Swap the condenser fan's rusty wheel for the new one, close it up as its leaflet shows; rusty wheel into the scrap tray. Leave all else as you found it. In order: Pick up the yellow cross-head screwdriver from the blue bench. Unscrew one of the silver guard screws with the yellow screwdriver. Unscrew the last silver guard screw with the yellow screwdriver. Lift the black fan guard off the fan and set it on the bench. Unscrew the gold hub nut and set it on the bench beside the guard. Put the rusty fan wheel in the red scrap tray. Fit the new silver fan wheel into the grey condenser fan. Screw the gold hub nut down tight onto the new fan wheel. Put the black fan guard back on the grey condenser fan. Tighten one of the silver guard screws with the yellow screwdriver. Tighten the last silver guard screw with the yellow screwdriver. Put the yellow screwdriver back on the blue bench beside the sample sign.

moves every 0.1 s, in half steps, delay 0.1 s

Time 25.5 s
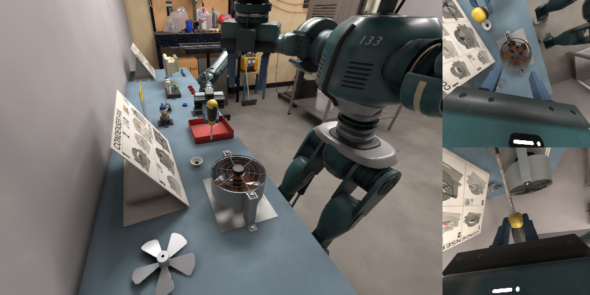C533 R489573407513534407599501514027e522525515 L511532373498599512597504476058e565483314

L459510545514402486500e481492540
L461512547514402486500e481492542
L461512547514404484500e481494542
L463514545514406482500e481498540
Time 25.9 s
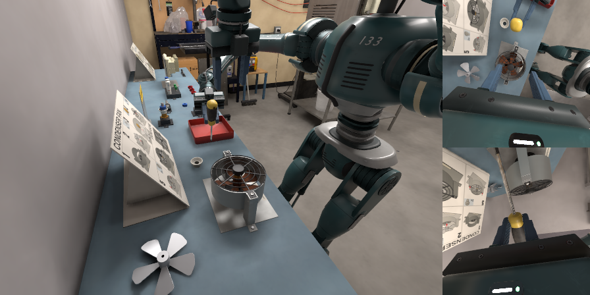C533 R489574407513534407599500514027e522526515 L502534383498598520589493545058e560482323

L461518547514404480500e481500542
L463522547516404478500e481502542
L467524545515408476500
L475528537513416476500
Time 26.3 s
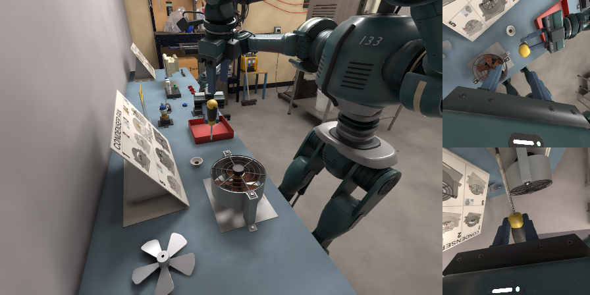C533 R489574407513534407599501514027e522525515 L494538392496596528539476589058e556482332

L483530528512432480500
L490538522508458488500
L496540518502482496500
L500532512500496498500
